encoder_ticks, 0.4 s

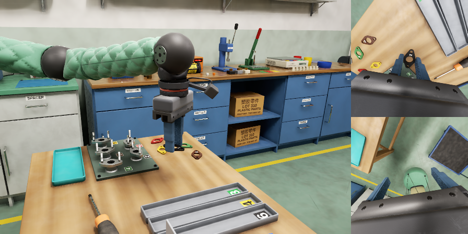R joints 83 29 -68 116 -88 110 -94, 641 -12 242, 0 0 -100, 0 -100 0, 110. L joints 77 30 -65 57 70 -99 17, 1031 328 93, 1 0 -100, -10 -99 0, 31. Torso joints 585. Camera 1257 -230 353, -35 88 -31, 93 37 1
2991,2383,1279,3368,1048,3296,974,110,2929,2390,1314,2694,2841,927,2237,31,585

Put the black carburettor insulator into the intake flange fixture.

2991,2382,1279,3367,1048,3296,973,110,2890,2485,1320,2865,2875,907,2115,21,585
